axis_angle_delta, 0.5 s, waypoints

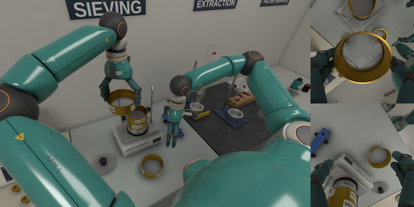R 383 -66 190, -1 2 -100, -77 64 1, 116, tips 0 -67 145, 12 66 147, -12 66 147. L 463 115 377, -1 0 -100, -72 -70 1, 97, tips 0 59 146, 12 -56 147, -12 -55 147. Base. Camera 12 249 729, 67 -40 -63, -49 -87 4

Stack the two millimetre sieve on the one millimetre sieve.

right position: 0.0 0.0 0.0; rotation: 0.98 0.16 -0.12 0.1; gripper: 11.6; thumb: 0.0 0.0 0.0; index: 0.0 0.0 0.0
left position: 8.3 -8.7 -2.2; rotation: 0.27 -0.96 0.00 1.0; gripper: 8.3; thumb: 0.0 -1.7 0.1; index: 0.0 1.3 0.1; middle: 0.0 1.4 0.0
base: 0.0 0.0 0.0
